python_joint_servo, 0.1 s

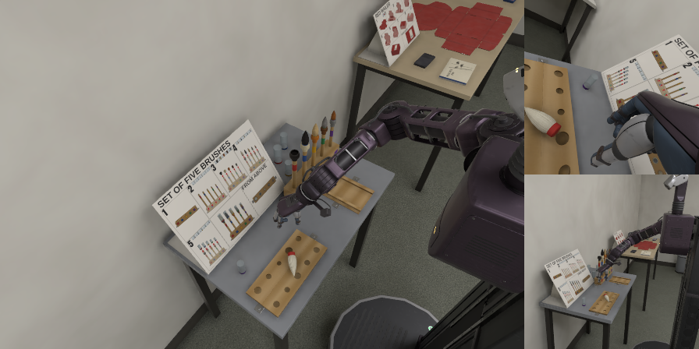R joints 58 30 -92 98 34 -47 44, 475 7 122, -1 0 -100, 76 64 0, 33, tips 12 13 108, 16 70 108, 5 47 92, -8 34 55, -18 33 50. Torso joints 774. Base. Camera 182 496 1058, 39 -50 -77, -84 -54 -7
arm.servo_j([1.008, 0.532, -1.601, 1.713, 0.595, -0.825, 0.769])
arm.gripper.move(0.033)
arm.move_thumb(0.012, 0.013, 0.108)
arm.move_index(0.016, 0.070, 0.108)
arm.move_middle(0.005, 0.047, 0.092)
arm.move_ring(-0.008, 0.034, 0.055)
arm.move_little(-0.018, 0.033, 0.050)
torso.move(0.774)
base.move(0.000, 0.000, 0.000)

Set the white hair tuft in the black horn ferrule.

arm.servo_j([1.008, 0.531, -1.601, 1.712, 0.595, -0.824, 0.768])
arm.gripper.move(0.080)
arm.move_thumb(0.013, -0.009, 0.103)
arm.move_index(0.018, 0.084, 0.105)
arm.move_middle(0.007, 0.086, 0.105)
arm.move_little(-0.017, 0.033, 0.050)
